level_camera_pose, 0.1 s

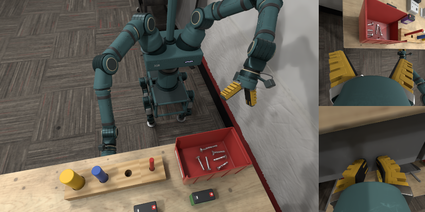R -221 854 212, 7 15 -99, -100 0 -7, 22. L 302 537 395, -27 79 -55, -94 -35 -4, 87. Camera 1635, 2 82 57, 100 -2 0
R445714303507515401400500493022 L576634349473579445406465496087

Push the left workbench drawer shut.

R445713302506516401400500494020 L576634348473579445406465496087
